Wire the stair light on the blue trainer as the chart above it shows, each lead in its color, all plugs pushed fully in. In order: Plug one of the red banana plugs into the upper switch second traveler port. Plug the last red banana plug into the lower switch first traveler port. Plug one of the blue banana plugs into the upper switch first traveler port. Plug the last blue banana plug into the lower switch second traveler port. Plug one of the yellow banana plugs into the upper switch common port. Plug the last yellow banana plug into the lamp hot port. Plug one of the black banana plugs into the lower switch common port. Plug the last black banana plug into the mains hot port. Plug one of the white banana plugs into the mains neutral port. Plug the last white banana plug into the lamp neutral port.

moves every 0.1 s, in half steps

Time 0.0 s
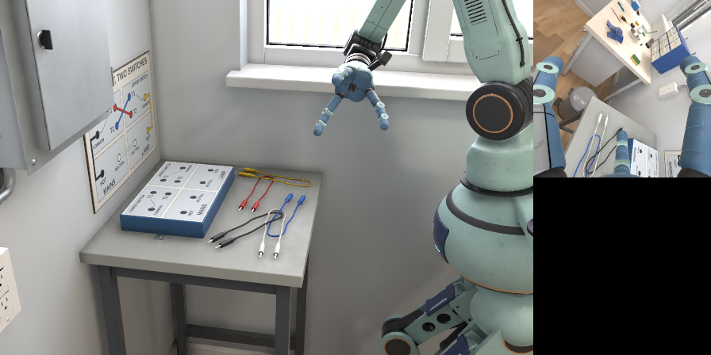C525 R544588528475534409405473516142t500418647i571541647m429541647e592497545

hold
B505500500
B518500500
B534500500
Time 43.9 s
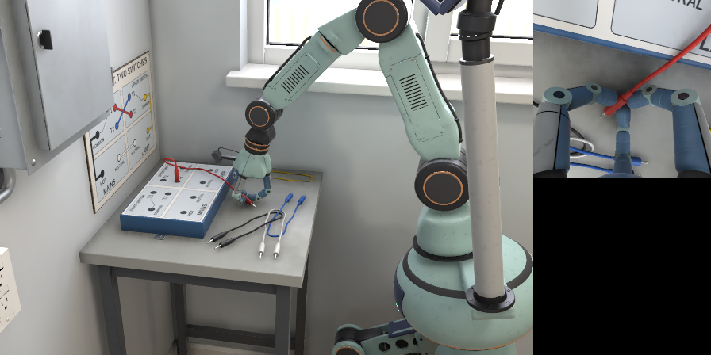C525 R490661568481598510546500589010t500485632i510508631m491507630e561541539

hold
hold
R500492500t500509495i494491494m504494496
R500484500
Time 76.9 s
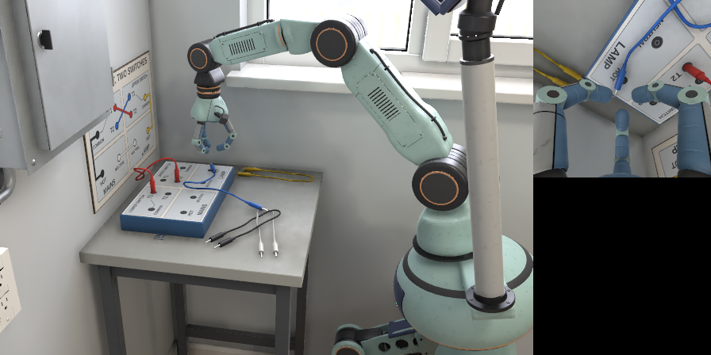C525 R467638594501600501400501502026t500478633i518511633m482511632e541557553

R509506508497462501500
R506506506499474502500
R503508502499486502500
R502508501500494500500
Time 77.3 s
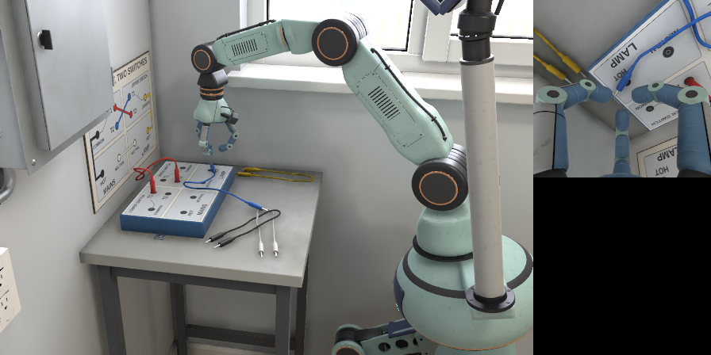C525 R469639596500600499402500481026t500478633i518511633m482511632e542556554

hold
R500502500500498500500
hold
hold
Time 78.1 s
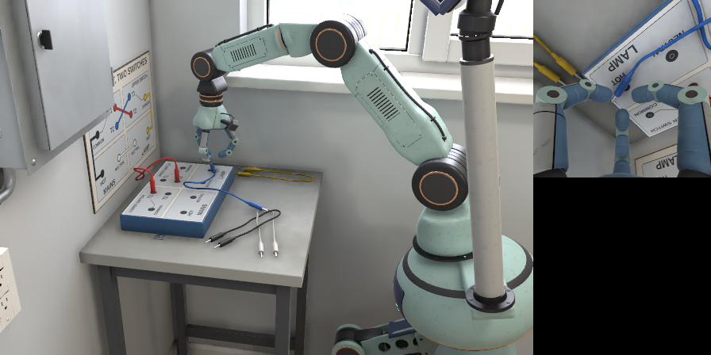C525 R468644595500600500402500478026t500478633i518511633m482511632e541557554

R495532492503496499500
R496532495
R498530496
R498524499
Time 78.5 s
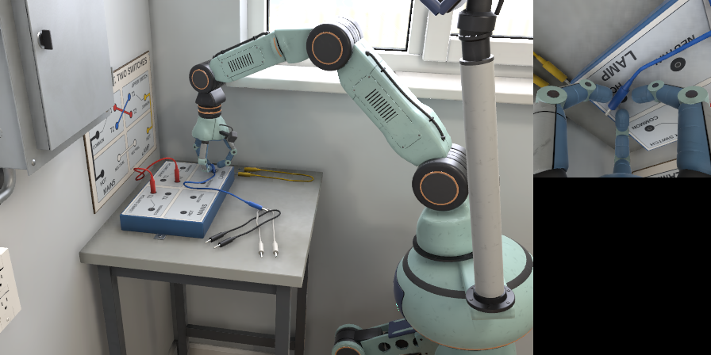C525 R467651594500600501403501477026t500478633i518511633m482511632e539559554

R498518499500498500500
R500512500t500505500i496497500m504497500
R500508500
R501506498i496497500m504497500
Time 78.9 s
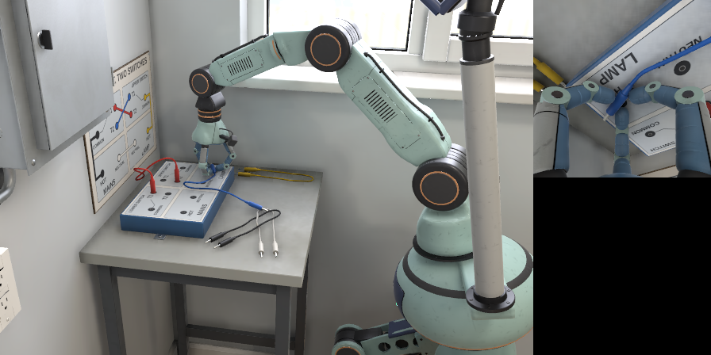C525 R467653594500600501403501476019t500483632i515509632m485509632e538560554

Rt500504500i496498500m504498500
Rt500499500i500500501m501500500
Rt500501499i496498498m504498498
Rt500504497i493495495m507496495
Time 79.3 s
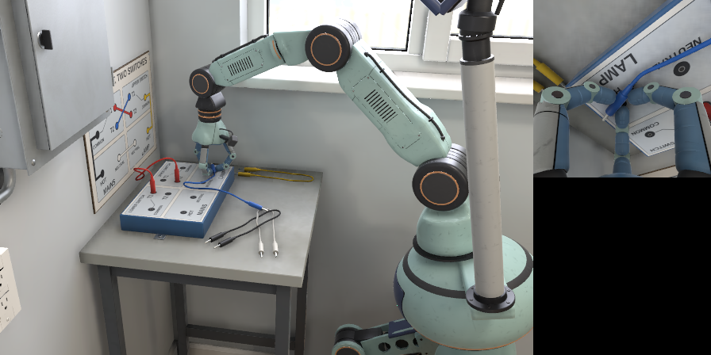C525 R467653594500600501403501476015t500483632i513508632m487508632e538560554

Rt500507495i490494493m509494493
Rt500507496i492494494m507495495
Rt500508496i493494495m504496497
Ri496494497m503495498
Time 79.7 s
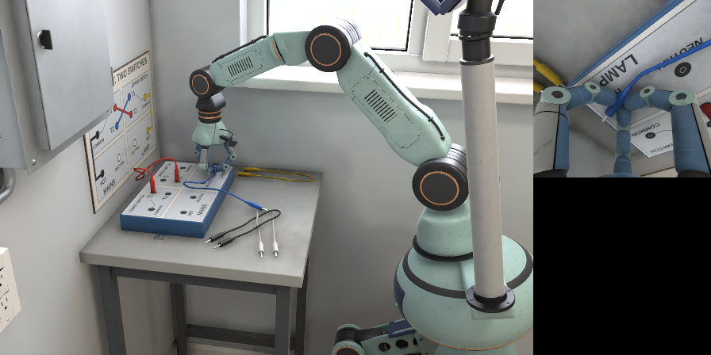C525 R467653594500600501403501476008t500484631i508507629m492507629e538560554

Ri495495497m505495497
Ri495494496m505495496
R500494500
R500486500
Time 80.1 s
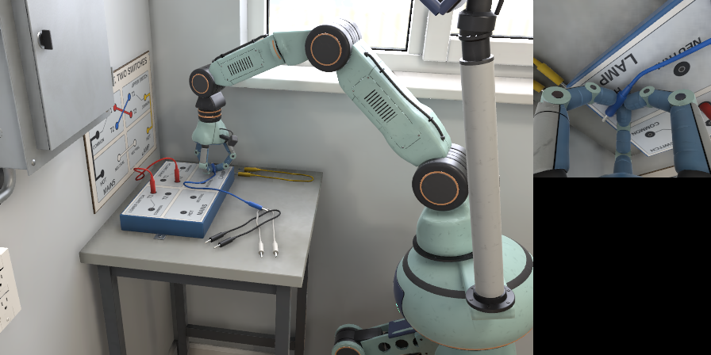C525 R467652594501600501403501476008t500484631i508507630m493507630e538560554

R500480500
R499474502501502503500
R494454498497508508500
R489432495496518514500
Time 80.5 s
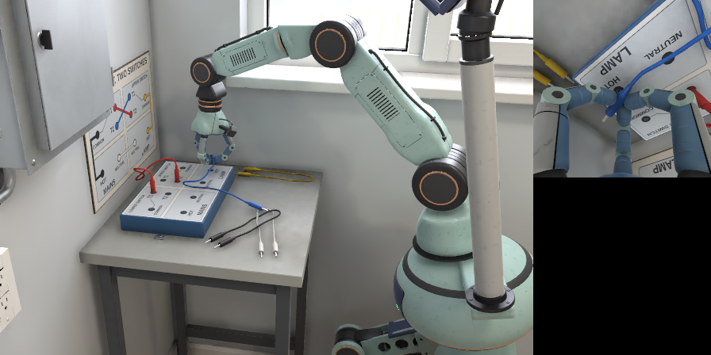C525 R466644593496600500402497481008t500484631i508507630m493507630e541557553

R479426489490534527500
R464430482482546536500
R455444478477550540500
R445458475473552542500
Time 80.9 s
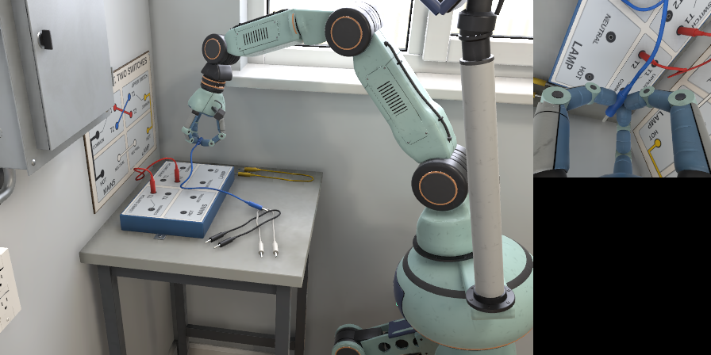C525 R457630589469595493406470517008t500484631i508507630m493507630e548550551

R443472474468550539500
R440482471464548539500
R438492470461546539500
R442502472459542535500
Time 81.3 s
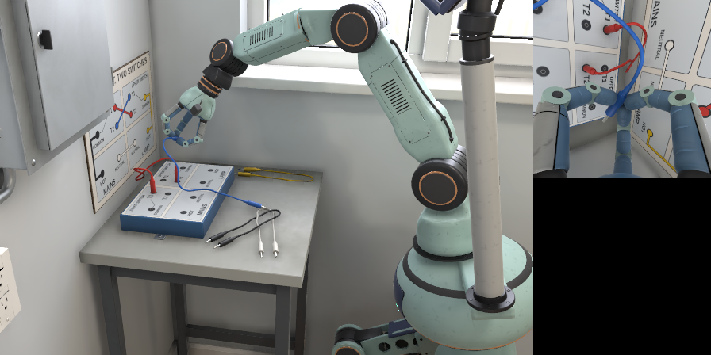C525 R443626582440578485430457557008t500484631i508507630m493507630e551548549

R445510475458536533500
R452518479460530529500
R458526480462526526500
R464532482465524525500
